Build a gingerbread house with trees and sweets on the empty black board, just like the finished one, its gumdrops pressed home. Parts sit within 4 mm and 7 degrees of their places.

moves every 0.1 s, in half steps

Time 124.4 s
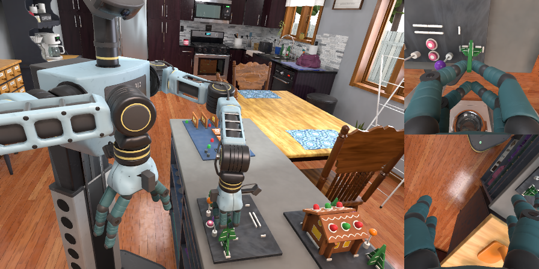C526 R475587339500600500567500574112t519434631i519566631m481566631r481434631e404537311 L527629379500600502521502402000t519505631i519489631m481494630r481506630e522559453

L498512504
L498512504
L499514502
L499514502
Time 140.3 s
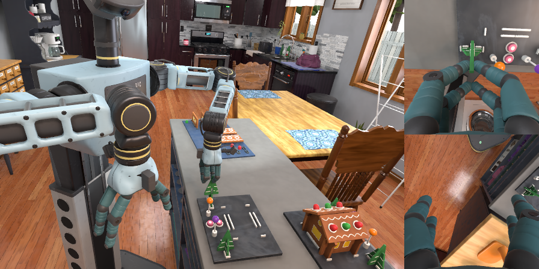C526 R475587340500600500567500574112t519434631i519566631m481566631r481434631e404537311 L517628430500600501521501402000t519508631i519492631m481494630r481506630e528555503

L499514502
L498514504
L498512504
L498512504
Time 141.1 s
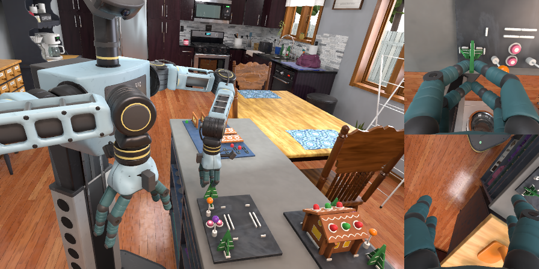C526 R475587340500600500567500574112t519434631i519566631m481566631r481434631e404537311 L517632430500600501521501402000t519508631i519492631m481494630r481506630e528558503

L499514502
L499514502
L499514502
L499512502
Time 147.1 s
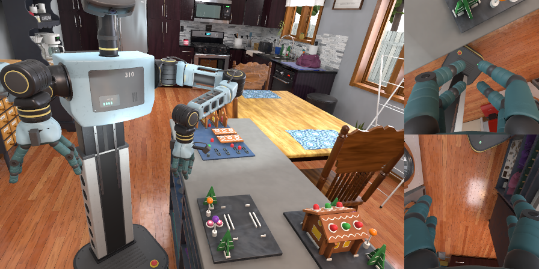C526 R415587374500600500594500535112t519434631i519566631m481566631r481434631e339537381 L494625435500600501474501404017t519517631i519484631m481484631r481516631e538555495

hold
hold
hold
hold
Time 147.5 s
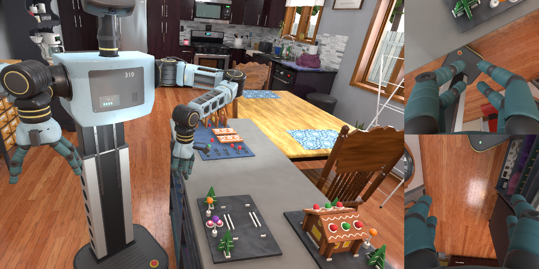C526 R415587374500600500594500535112t519434631i519566631m481566631r481434631e339537381 L494625434500600501474501404017t519517631i519484631m481484631r481516631e538555495

L511498524500494500500t500502500i500497500m500497500r500503500
L526498546500486500500
L543496576500474500500t500502500i500498500
L557496599500466500500
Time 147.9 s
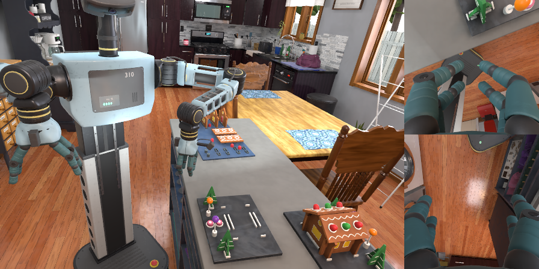C526 R415587374500600500594500535112t519434631i519566631m481566631r481434631e339537381 L499625442500600501482501402021t519519631i519481631m481481631r481519631e539555502

L566496614500462500500
L569496622500460500500
L570496624502460501500
L570494624503458499500
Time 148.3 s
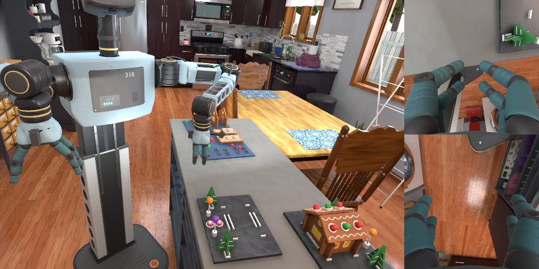C526 R415587374500600500594500535112t519434631i519566631m481566631r481434631e339537381 L511624461499600500505500400022t519519631i519481631m481481631r481519631e537555528

L569494626503458499500
L569496628503458499500
L563496630503458499500
L560494633503456499500e382500625
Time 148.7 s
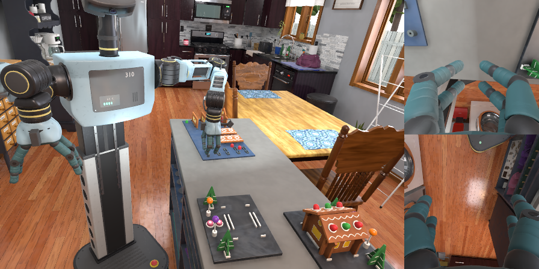C526 R415587374500600500594500535112t519434631i519566631m481566631r481434631e339537381 L522624482499600500528500404022t519519631i519481631m481481631r481519631e524554554

L553494634503456499500e375500611
L546494635501456498500e368500593
L538496639503456499500e365496579
L533494641503456499500e366496562
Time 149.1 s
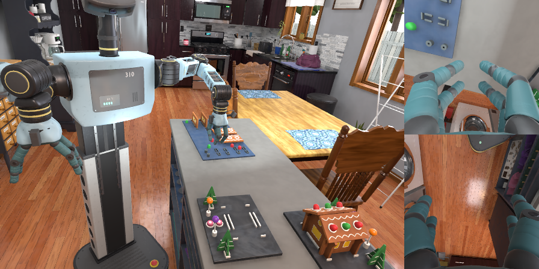C526 R415587374500600500594500535112t519434631i519566631m481566631r481434631e339537381 L529623503500600500551500414022t519519631i519481631m481481631r481519631e502554571

L525494644503456499500e366494548
L518494645503456499500e369492537
L513494645502456501500e378490525
L508494643502458501500e389492515
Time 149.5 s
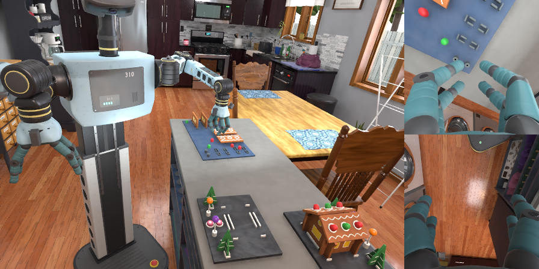C526 R415587374500600500594500535112t519434631i519566631m481566631r481434631e339537381 L533622527499600500571500429022t519519631i519481631m481481631r481519631e481553578

L505496629502462501500e413484506
L503498613502466501500e449428497
L502498601503470499500e493346477
L502496590501472498500e538280442
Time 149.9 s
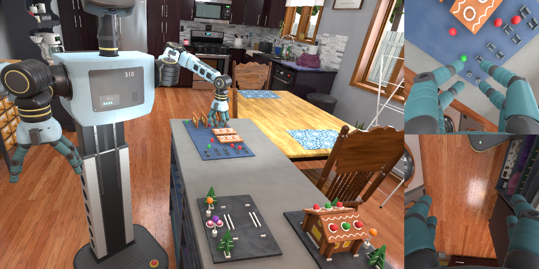C526 R415587374500600500594500535112t519434631i519566631m481566631r481434631e339537381 L533622545498600500583501444022t519519631i519481631m481481631r481519631e470543578

L505494585501474498500e579266404
L508492582501474498500e599304384
L511492590503472497500e581374404
L511492610503468497500e540446452
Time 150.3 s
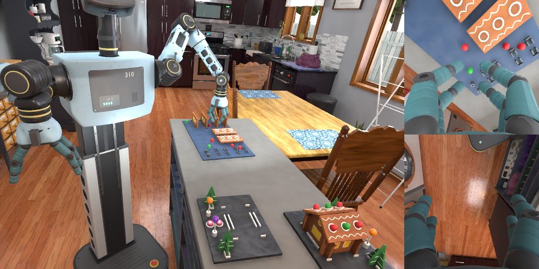C526 R415587374500600500594500535112t519434631i519566631m481566631r481434631e339537381 L534621559498600500590501457022t519519631i519481631m481481631r481519631e483510563

L510494628502462496500e506496496
L504494641501460498500
L502494645501458498500
L503494643501458498500
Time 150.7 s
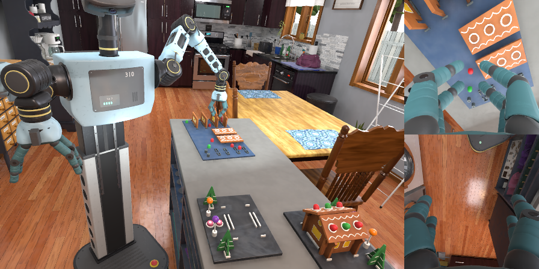C526 R415587374500600500594500535112t519434631i519566631m481566631r481434631e339537381 L535620581500600500598500479022t519519631i519481631m481481631r481519631e483511564

L504496641502456501500
L504496641502456501500
L504496641502456501500
L504496641503458499500
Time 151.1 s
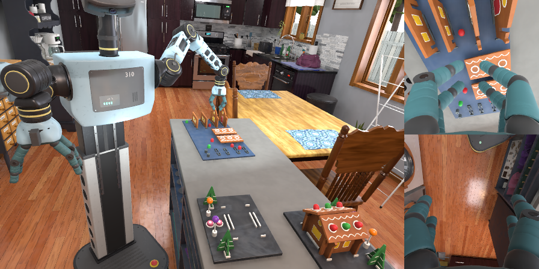C526 R415587374500600500594500535112t519434631i519566631m481566631r481434631e339537381 L536619605500600499600500504022t519519631i519481631m481481631r481519631e484519569

L503498634503460499500
L504502617502464501500
L502508590502472501500
L501518557502482501500
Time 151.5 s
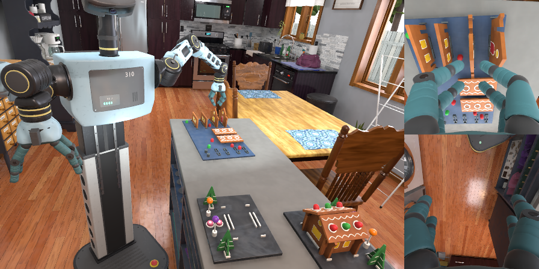C526 R415587374500600500594500535112t519434631i519566631m481566631r481434631e339537381 L537619623500600499597500523022t519519631i519481631m481481631r481519631e489531572

L502522529
hold
hold
hold
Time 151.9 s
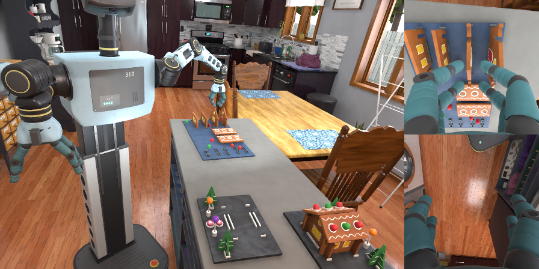C526 R415587374500600500594500535112t519434631i519566631m481566631r481434631e339537381 L537622626500600500597500525022t519519631i519481631m481481631r481519631e492536573

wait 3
L497500497
L495500496
hold
L496498498500498500500
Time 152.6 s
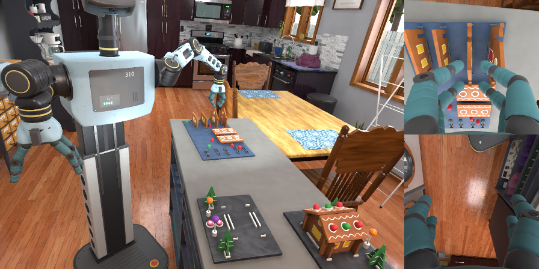C526 R415587374500600500594500535112t519434631i519566631m481566631r481434631e339537381 L537622626500600500597500525022t519519631i519481631m481481631r481519631e491535573

hold
hold
hold
L496518498
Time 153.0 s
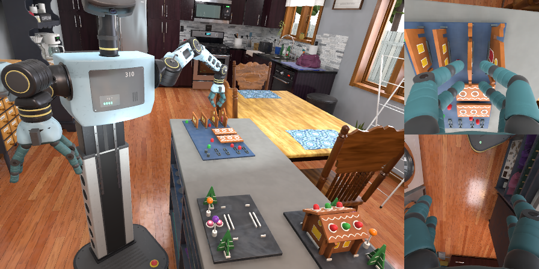C526 R415587374500600500594500535112t519434631i519566631m481566631r481434631e339537381 L537622626500600500597500526022t519519631i519481631m481481631r481519631e491535573

L492536499
L494552498
L496556498
L499550497
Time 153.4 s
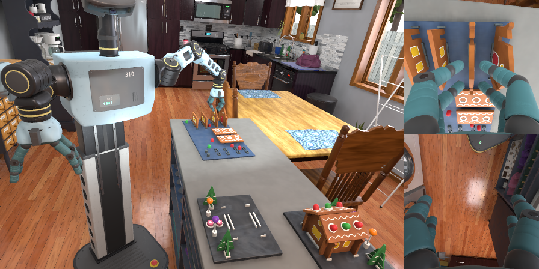C526 R415587374500600500594500535112t519434631i519566631m481566631r481434631e339537381 L536631625500600500597500526022t519519631i519481631m481481631r481519631e492539574

L500538500
L498522499
L498510499
hold
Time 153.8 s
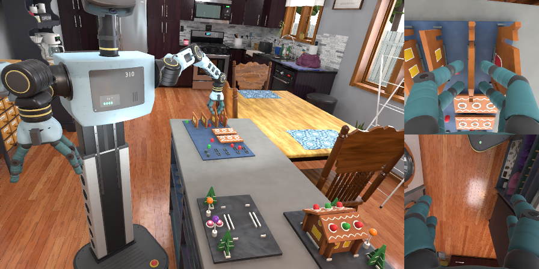C526 R415587374500600500594500535112t519434631i519566631m481566631r481434631e339537381 L536635625500600500597500526022t519519631i519481631m481481631r481519631e493543574

Lt500496500i500505500m500505500r500495500
hold
Lt500496500i500505500
Lt500496500i500505500m500505500r500495500
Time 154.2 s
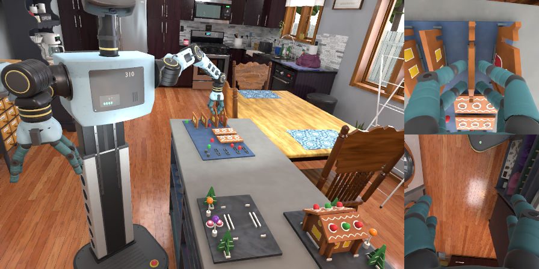C526 R415587374500600500594500535112t519434631i519566631m481566631r481434631e339537381 L536635625500600500597500526013t519515631i519486631m481485631r481515631e493543574

Lt500496500i500505500m500505500r500495500
Lt500496500i500505500m500505500r500495500
Lt500496500i500505500m500505500r500495500
Lt500495500i500501500m500502500r500501500
Lt500496498i500508496m500508496r500492496
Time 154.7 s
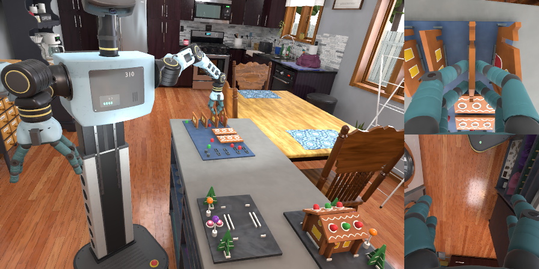C526 R415587374500600500594500535112t519434631i519566631m481566631r481434631e339537381 L536634625500600500597500526005t519511631i519489632m481489632r481511632e493543574

Lt500491495i500517491m500516492r500484492
Lt500487493i500524487m500522488r500477488
Li500522488
Lr500479489
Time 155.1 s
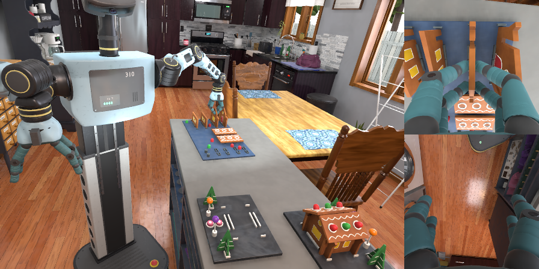C526 R415587374500600500594500535112t519434631i519566631m481566631r481434631e339537381 L536635626500600500597500526002t519510630i519491631m481491631r481509630e493543574

hold
hold
Le489506504
Le478516510
Le466526513
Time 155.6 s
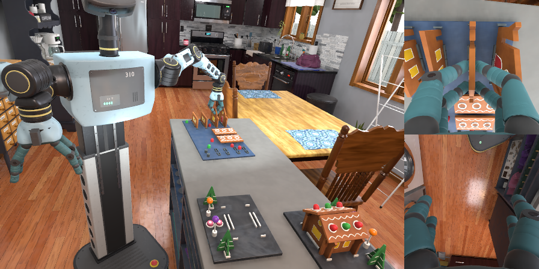C526 R415587374500600500594500535112t519434631i519566631m481566631r481434631e339537381 L536635625500600500597500526002t519510630i519491631m481491631r481509630e492544575

Le461532514
L498496499e466534513
L498486499500500500500e471518507
L499470497e481498505
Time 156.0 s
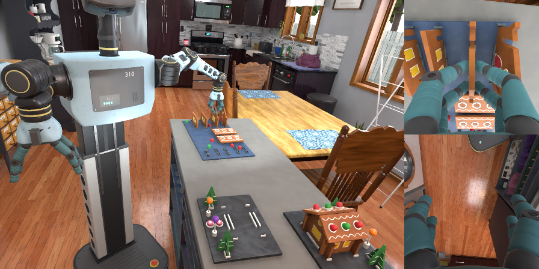C526 R415587374500600500594500535112t519434631i519566631m481566631r481434631e339537381 L536634625500600500597500526002t519510630i519491631m481491631r481509630e486548577

L500446491
L501430477
L505440439
L509464399500502500500
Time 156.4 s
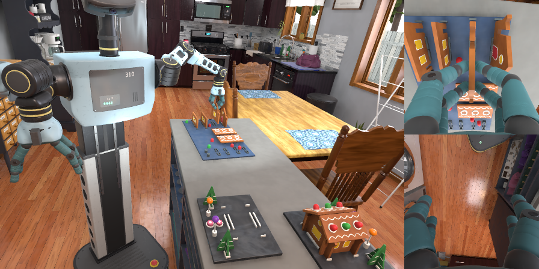C526 R415587374500600500594500535112t519434631i519566631m481566631r481434631e339537381 L537624620500600501597500526002t519510630i519491631m481491631r481509630e482541577

L514486369
L515496356e478440486
L515500350e487448485
L513500349497502501500e498454484
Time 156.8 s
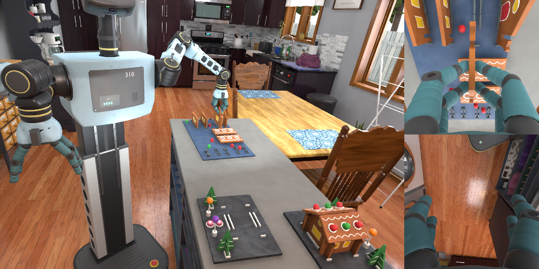C526 R415587374500600500594500535112t519434631i519566631m481566631r481434631e339537381 L539623598499600502597500525002t519510630i519491631m481491631r481509630e478530574

L513502349e507458483
L513502351e519464482
L514502351498502499500e527470483
L514502351e534474482
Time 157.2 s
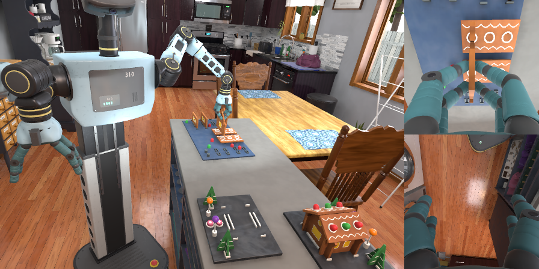C526 R415587374500600500594500535112t519434631i519566631m481566631r481434631e339537381 L542624574500600502597500524002t519510630i519491631m481491631r481509630e480524571

L513502351e540480483
L513502351499502502500e549488482
L513502351e558496482
L514502351e562506483
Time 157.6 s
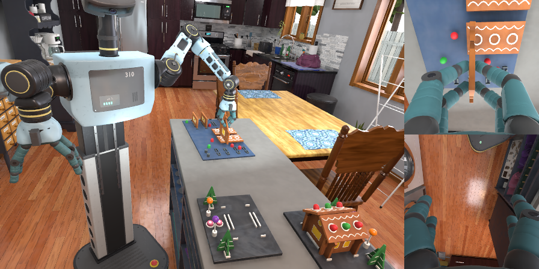C526 R415587374500600500594500535112t519434631i519566631m481566631r481434631e339537381 L545624549499600503597500523002t519510630i519491631m481491631r481509630e488521568

L514502351
L514502353498502499500
L514502353
L514502353
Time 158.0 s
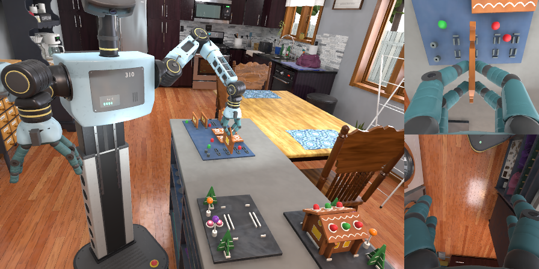C526 R415587374500600500594500535112t519434631i519566631m481566631r481434631e339537381 L548624525499600503598500522002t519510630i519491631m481491631r481509630e500523565

L514500353
L513500355498502499500
L513500355
L513500355
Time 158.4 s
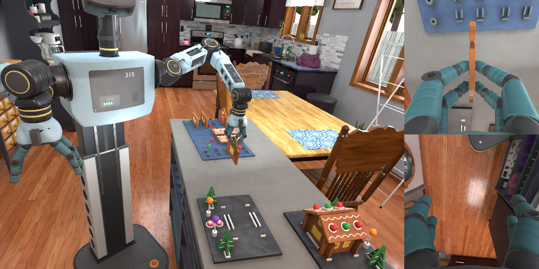C526 R415587374500600500594500535112t519434631i519566631m481566631r481434631e339537381 L550625501499600503598501521002t519510630i519491631m481491631r481509630e514534560

L514500353500500500500
L514500353
L514500353498502499500
L513500355e557624394
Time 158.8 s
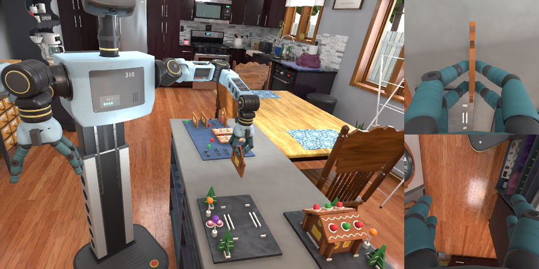C526 R415587374500600500594500535112t519434631i519566631m481566631r481434631e339537381 L553625477498600503598501521002t519510630i519491631m481491631r481509630e528555549

L513500355e546610378
L513500355501502498500e538592362
L514500353e528572355
L514500353
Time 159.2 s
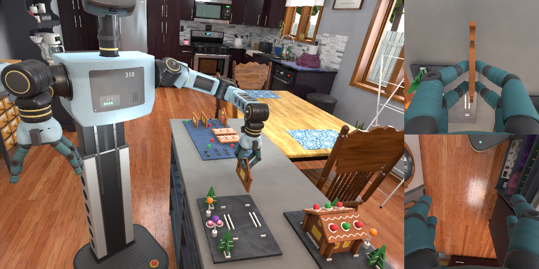C526 R415587374500600500594500535112t519434631i519566631m481566631r481434631e339537381 L556625453497600504598502520002t519510630i519491631m481491631r481509630e535572528

L514500353
L513498355499502497500
L513498355499504497500
L513500360
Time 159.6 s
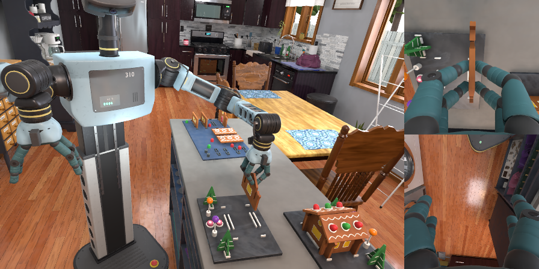C526 R415587374500600500594500535112t519434631i519566631m481566631r481434631e339537381 L558625429497600504598502519002t519510630i519491631m481491631r481509630e535576502

L514502373
L511508394500502496500
L509516430
L505522463
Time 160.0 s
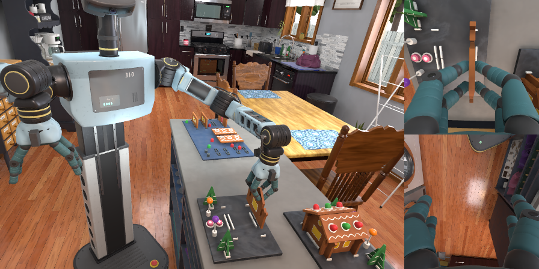C526 R415587373500600500594500535112t519434631i519566631m481566631r481434631e339537381 L559627412497600505598502519002t519510630i519491631m481491631r481509630e530573481

L504518486
hold
hold
hold
hold
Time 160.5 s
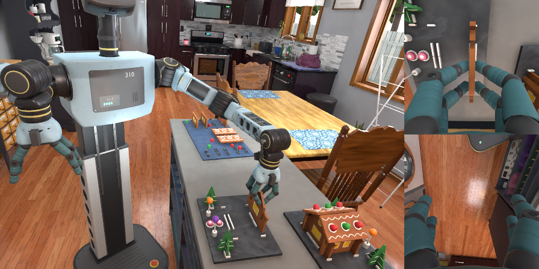C526 R415587374500600500594500535112t519434631i519566631m481566631r481434631e339537381 L560629411498600504598501518002t519510630i519491631m481491631r481509630e528573478

hold
hold
L500498504
L501498507
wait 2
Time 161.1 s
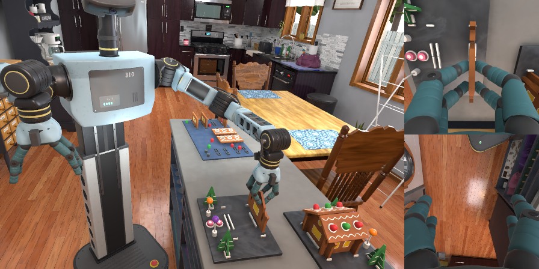C526 R415587374500600500594500535112t519434631i519566631m481566631r481434631e339537381 L560629411499600504598501518002t519510630i519491631m481491631r481509630e529573479

hold
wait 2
L498500504498500499500
L498504504
L498508504
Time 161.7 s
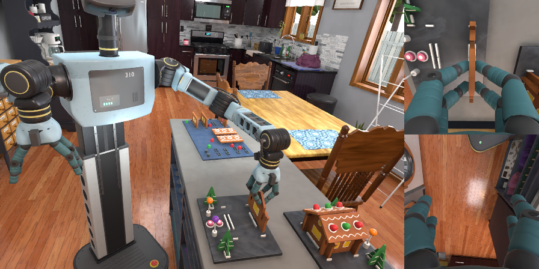C526 R415587374500600500594500535112t519434631i519566631m481566631r481434631e339537381 L560630411499600504598500518002t519510630i519491631m481491631r481509630e529574479

L498512504
L498512504
L499510502
L498506499
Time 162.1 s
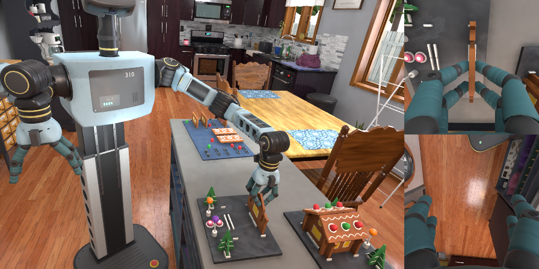C526 R415587374500600500594500535112t519434631i519566631m481566631r481434631e339537381 L560632411499600504598501518002t519510630i519491631m481491631r481509630e529574479

L499502497
hold
L500498500498498499500
L498500504496498498500
